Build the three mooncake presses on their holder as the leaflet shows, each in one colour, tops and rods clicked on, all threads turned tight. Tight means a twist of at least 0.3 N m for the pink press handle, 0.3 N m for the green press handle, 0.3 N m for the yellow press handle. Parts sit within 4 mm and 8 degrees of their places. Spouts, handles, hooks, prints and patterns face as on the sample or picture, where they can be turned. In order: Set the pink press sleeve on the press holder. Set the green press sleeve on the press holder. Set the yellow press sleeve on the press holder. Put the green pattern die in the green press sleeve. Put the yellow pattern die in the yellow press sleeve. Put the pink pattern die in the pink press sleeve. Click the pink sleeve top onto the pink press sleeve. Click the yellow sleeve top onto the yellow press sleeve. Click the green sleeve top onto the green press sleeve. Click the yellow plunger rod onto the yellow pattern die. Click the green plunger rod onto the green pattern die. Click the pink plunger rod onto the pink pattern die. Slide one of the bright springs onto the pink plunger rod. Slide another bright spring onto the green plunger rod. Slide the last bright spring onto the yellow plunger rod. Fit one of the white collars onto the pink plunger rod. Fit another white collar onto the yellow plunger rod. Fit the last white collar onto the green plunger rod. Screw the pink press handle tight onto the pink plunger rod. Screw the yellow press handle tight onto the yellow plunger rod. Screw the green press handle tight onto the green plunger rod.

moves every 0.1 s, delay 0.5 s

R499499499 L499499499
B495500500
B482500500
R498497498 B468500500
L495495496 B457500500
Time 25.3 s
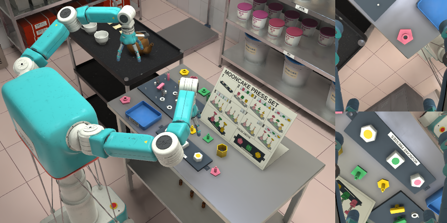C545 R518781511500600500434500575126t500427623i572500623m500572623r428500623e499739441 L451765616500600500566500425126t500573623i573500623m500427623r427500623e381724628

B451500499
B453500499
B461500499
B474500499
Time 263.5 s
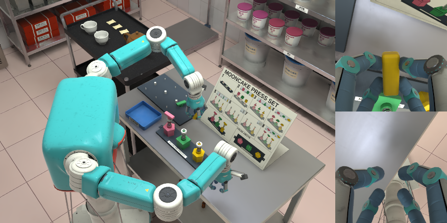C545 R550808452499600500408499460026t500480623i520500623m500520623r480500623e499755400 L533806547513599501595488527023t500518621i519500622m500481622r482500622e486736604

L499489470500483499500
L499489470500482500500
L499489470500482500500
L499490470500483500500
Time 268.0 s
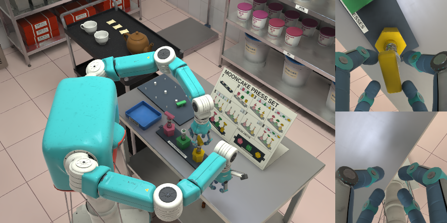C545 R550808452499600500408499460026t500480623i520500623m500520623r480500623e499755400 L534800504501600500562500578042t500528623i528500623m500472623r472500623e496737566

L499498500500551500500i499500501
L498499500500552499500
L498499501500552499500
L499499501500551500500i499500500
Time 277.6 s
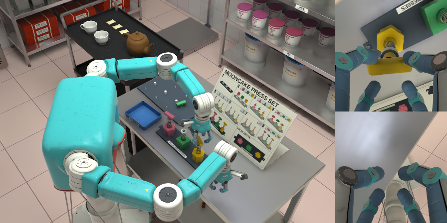C545 R550808452499600500408499460026t500480623i520500623m500520623r480500623e499755400 L534796504500600500415500553042t500527623i529500623m500472623r472500623e498746567

L498499500500449500500
L498498500500448500500
L498498500501448500500
L498499500500448500500
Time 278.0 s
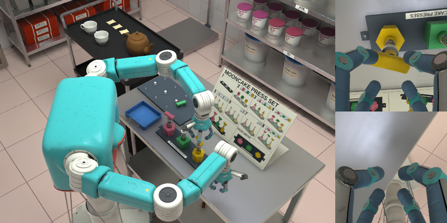C545 R550808452499600500408499460026t500480623i520500623m500520623r480500623e499755400 L534795504500600500400500509042t500528623i529500623m500472623r472500623e497743567

L499499499500448500500
L499498499500448500500
L499498499500448500500
L499498500500448500500
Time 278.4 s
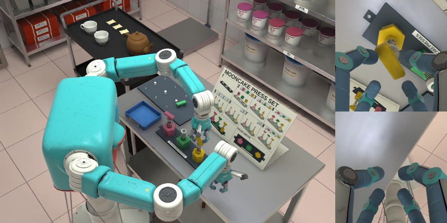C545 R550808452499600500408499460026t500480623i520500623m500520623r480500623e499755400 L533795504500600500417500444042t500528623i529500623m500472623r472500623e497741567

L499499500500448500500
L499499500501448500500
L499498499501447500500
L499498499500448500500
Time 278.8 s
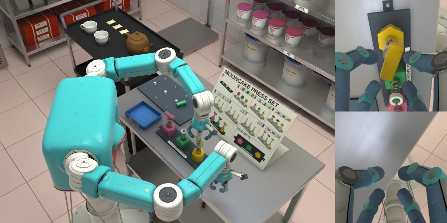C545 R550808452499600500408499460026t500480623i520500623m500520623r480500623e499755400 L533795504500600500491500400042t500528623i529500623m500472623r472500623e497740567

L499499500500448500500
L500499500500448500500
L500498499500448500500
L499498499501448500500
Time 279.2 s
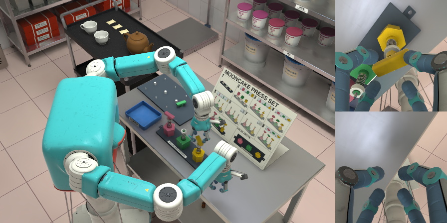C545 R550808452499600500408499460026t500480623i520500623m500520623r480500623e499755400 L533795504500600500565500424042t500528623i529500623m500472623r472500623e496738566

L499499500501448500500
L500498500500448499500
L500498501500450500500
L499499501500460500500
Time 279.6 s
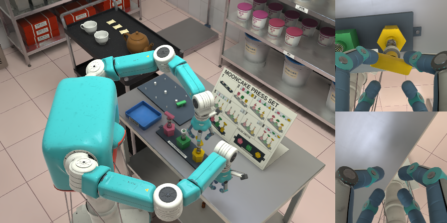C545 R550808452499600500408499460026t500480623i520500623m500520623r480500623e499755400 L534795504500600500600500492042t500528623i529500623m500472623r472500623e496735565

L499499500500471500500
L499498500500485500500
hold
hold
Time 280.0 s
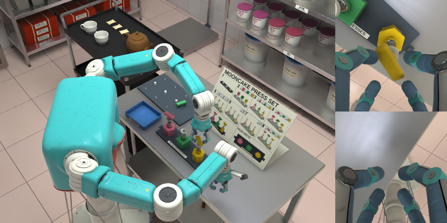C545 R550808452499600500408499460026t500480623i520500623m500520623r480500623e499755400 L534795504500600500576500565042t500528623i529500623m500472623r472500623e495732564

L499505500500499500500
L499511500500497500500
L499512500500497500500
L499509500
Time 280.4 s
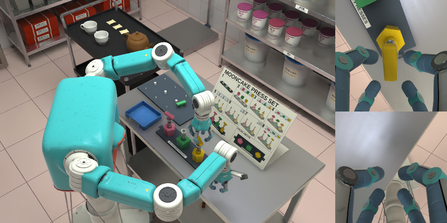C545 R550808452499600500408499460026t500480623i520500623m500520623r480500623e499755400 L534795504500600500548500588042t500528623i529500623m500472623r472500623e494731564

L499504500500509500500
L498500500500522500500
L498499500500535500500
L499499500500544500500
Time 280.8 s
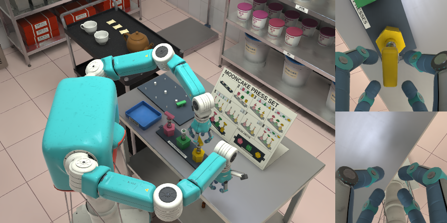C545 R550808452499600500408499460026t500480623i520500623m500520623r480500623e499755400 L534798504500600500546500589042t500528623i529500623m500472623r472500623e495732564

L499498500500549500500i499500500
L499498499500550499500
L498499500500551499500
L498499500500551500500
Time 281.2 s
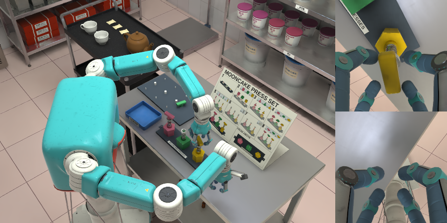C545 R550808452499600500408499460026t500480623i520500623m500520623r480500623e499755400 L534800504500600500564500577042t500528623i529500623m500472623r472500623e495734564

L499498500500551501500
L499498500500551500500
L498499500499551500500
L498499501499551500500r501500500
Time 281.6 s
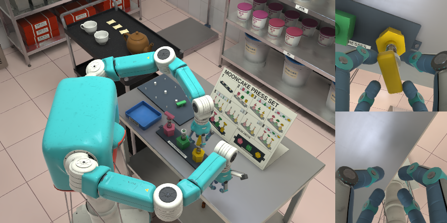C545 R550808452499600500408499460026t500480623i520500623m500520623r480500623e499755400 L534800504501600500599499514042t500528623i529500623m500472623r472500623e496737565

L499498501500551500500
L499498501500551500500i499500500
L499499500500551500500
L499499501500551500500
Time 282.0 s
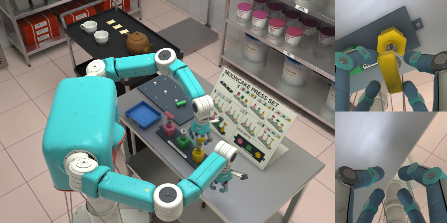C545 R550808452499600500408499460026t500480623i520500623m500520623r480500623e499755400 L533800504500600500581500441042t500528623i528500623m500472623r471500623e497740566

L499498501500550500500
L500498500500550500500
L500499500500551500500e500502500
L499499500500551500500i498500500
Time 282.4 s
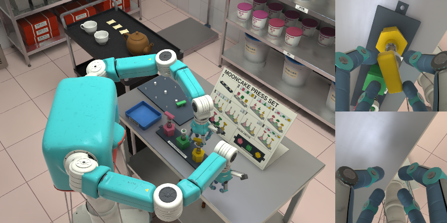C545 R550808452499600501408499460026t500480623i520500623m500520623r480500623e499755400 L533800504500600500516500401042t500528623i528500623m500472623r471500623e497742567

L499498500500551500500
L499499500500551500500r502500500
L500499500500551500500
L500498500500551501500
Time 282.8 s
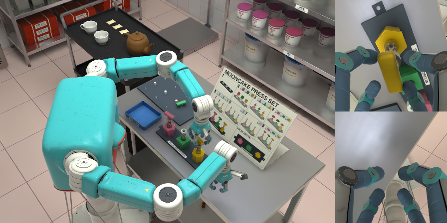C545 R550808452499600500408499460026t500480623i520500623m500520623r480500623e499755400 L533800504500600501444501417042t500528623i528500623m500472623r472500623e497744567

L499498500500551501500
L499499500500548500500
L499499500500539500500
L499498500500527500500r501500499
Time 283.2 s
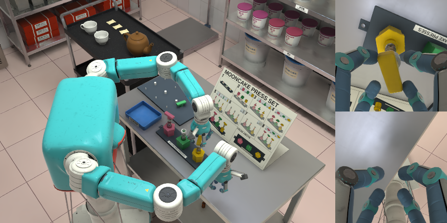C545 R550808452499600500408499460026t500480623i520500623m500520623r480500623e499755400 L533800504501600500402501480042t500528623i528500623m500472623r472500623e498745567

L499495500500509500500
L499491500500493500500i498500499
L499487500500485500500
L499485500500483499500i499500499
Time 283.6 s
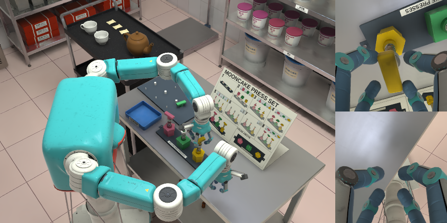C545 R550808452499600500408499460026t500480623i520500623m500520623r480500623e499755400 L534800504500600501414500550042t500528623i528500624m500472623r472500624e498747567

L499489500500480499500i501500500r499500500
L499495500500475500500
L499499500500464500500
L498499500500454500500
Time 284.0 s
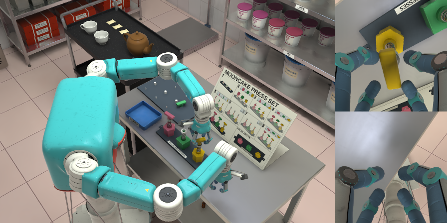C545 R550808452499600500408499460026t500480623i520500623m500520623r480500623e499755400 L534798504500600501418499557042t500528623i527500623m500472623r473500623e498746567

L498499500500450500500
L498498500500449500500e499492499
L499498500500448500500
L499498500500447499500
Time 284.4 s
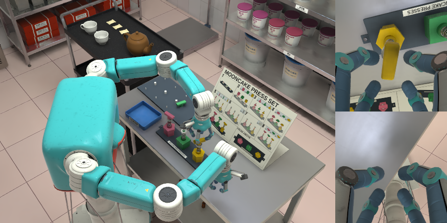C545 R550808452499600500408499460026t500480623i520500623m500520623r480500623e499755400 L534795504500600501403500524042t500528623i527500623m500472623r472500623e497744567

L499499500500448499500
L498499500500448500500
L498499500500448500500
L499498500500448500500
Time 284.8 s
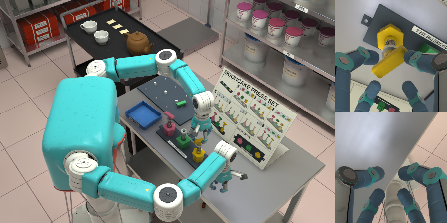C545 R550808452499600500408499460026t500480623i520500623m500520623r480500623e499755400 L533795504500600500413500451042t500528623i528500623m500472623r472500623e497742567

L499498500500448500500
L499498499500448500500
L499499499500448500500
L499499499501447500500
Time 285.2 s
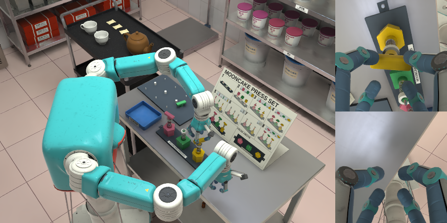C545 R550808452499600500408499460026t500480623i520500623m500520623r480500623e499755400 L533795504500600500474500403042t500528623i528500623m500472623r472500623e497739567

L499499499501448500500
L499498499500448500500
L500498500500448499500
L500499501500448499500
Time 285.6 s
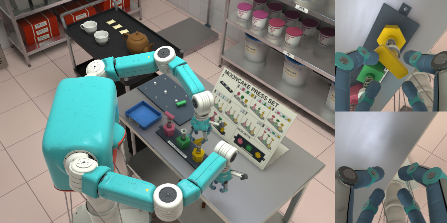C545 R550808452499600500408499460026t500480623i520500623m500520623r480500623e499755400 L533795504500600500550500413042t500528623i528500623m500472623r472500623e496737566

L499499500500448500500
L499498500500448500500
L500498500500448500500
L500498500500450500500
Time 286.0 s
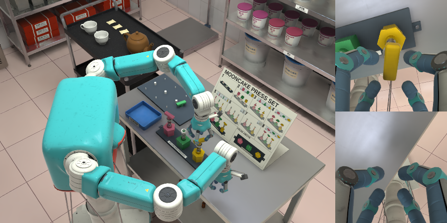C545 R550808452499600500408499460026t500480623i520500623m500520623r480500623e499755400 L533795503500600500597500475042t500528623i528500623m500472623r472500623e496735565

L499499500500460500500
L499500500500472500500
L499504500500485500500
L499510500500495500500
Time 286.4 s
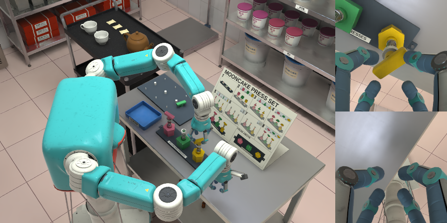C545 R550808452499600500408499460026t500480623i520500623m500520623r480500623e499755400 L533795504500600500591500542042t500528623i528500623m500472623r472500623e495732564

L499511500
L499509500
L499505500
hold
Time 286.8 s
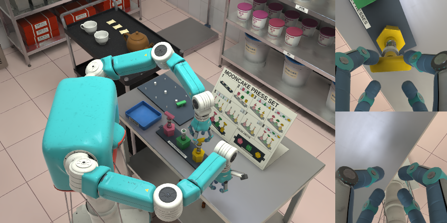C545 R550808452499600500408499460026t500480623i520500623m500520623r480500623e499755400 L534795504500600500550500586042t500528623i528500623m500472623r472500623e494730564

hold
L499499500500501500500t500496500i497500500m500503500r503500500
L498499500500504500500t500492500i493500500m500507500r508500500
L498499500500509500500t500492497i488500496m500512496r512500496
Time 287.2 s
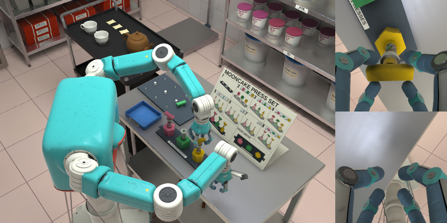C545 R550808452499600500408499460026t500480623i520500623m500520623r480500623e499755400 L534800504500600500546500589042t500528623i528500623m500472623r472500623e495732563

L499499500500514500500t500498500i498500500m500502500r502500500
L499499500500524500500i497500501r503500501
L499499500500535500500t500495499i494500499m500508498r505500499
L499499500500543500500t500482491i476500487m500526486r524500487
L499499500500547500500t500472482i464500471m500539471r536500471
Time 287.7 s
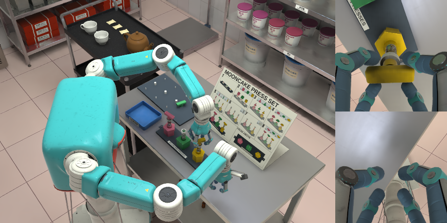C545 R550808452499600500408499460026t500480623i520500623m500520623r480500623e499755400 L534801504500600500549500587037t500525623i526500623m500475623r474500623e495733563

L498499500500549500500t500471480i463500469m500539468r536500470
L498498500500550500500i465500471m500538470r535500472
L498498500500551500500i465500471e500502502
L499498500499551500500t500474482
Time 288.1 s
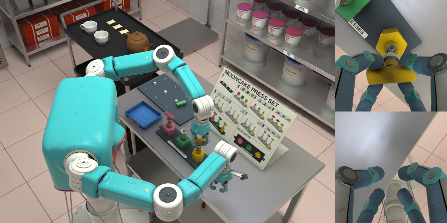C545 R550808452499600500408499460026t500480623i520500623m500520623r480500623e499755400 L533801504500600500577500564033t500523623i520500623m500477623r480500623e495734564

L499498500499550500500
L499498501500550500500
L498498501500550500500
L498498500500550500500
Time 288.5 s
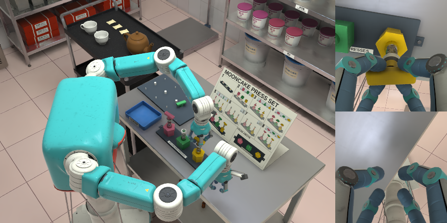C545 R550808452499600500408499460026t500480623i520500623m500520623r480500623e499755400 L533801504500600501600500497025t500519621i517500621m500481621r483500620e496737565

L499498500500550500500
L499499501500550500500
L499499501500550500500
L499498501500550501500
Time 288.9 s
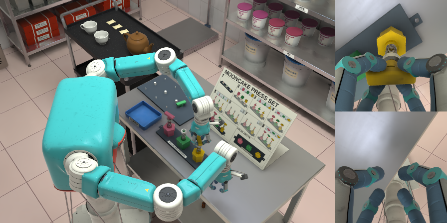C545 R550808452499600500408499460026t500480623i520500623m500520623r480500623e499755400 L533801504500600501570500429025t500519621i517500621m500481621r483500620e497739566

L499498500500550501500
L499499500500550500500
L499499501500551500500
L499498501500550500500
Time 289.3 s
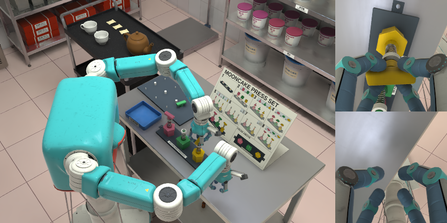C545 R550808452499600500408499460026t500480623i520500623m500520623r480500623e499755400 L533801504501600501502501400025t500519621i517500621m500481621r483500620e497741566

L500498500500545500500i465500472m500538469
L500499500500540501500
L499499500500529501500
L499498500500519500500
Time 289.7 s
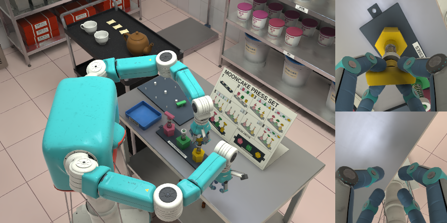C545 R550808452499600500408499460026t500480623i520500623m500520623r480500623e499755400 L533801504501600500433501426025t500519621i517500620m500481621r483500620e497744567

L499498500500510500500
hold
hold
L499499500501511500500
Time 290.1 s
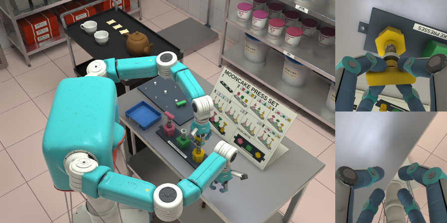C545 R550808452499600500408499460026t500480623i520500623m500520623r480500623e499755400 L534801504500600500401500485025t500519621i517500620m500481621r483500620e498745567

L499499500501520500500
L498498500500515500500
hold
L499498501500502500500
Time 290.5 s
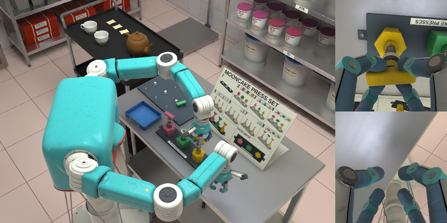C545 R550808452499600500408499460026t500480623i520500623m500520623r480500623e499755400 L534801504500600500400500502025t500519621i517500620m500481621r483500620e498746567

hold
hold
hold
Lt500473482i466500473r534500474
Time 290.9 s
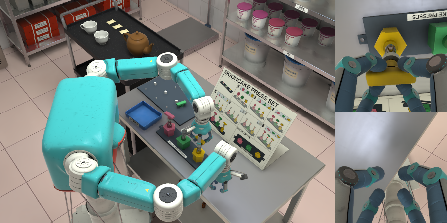C545 R550808452499600501408499460026t500480623i520500623m500520623r480500623e499755400 L534801504500600500402500519025t500519621i516500620m500481621r483500620e498746567

L499499500500506500500
L499499500500515500500
L499499500501516500500
hold
L498499500500505499500t500472481i467500474m500539468r533500474
hold
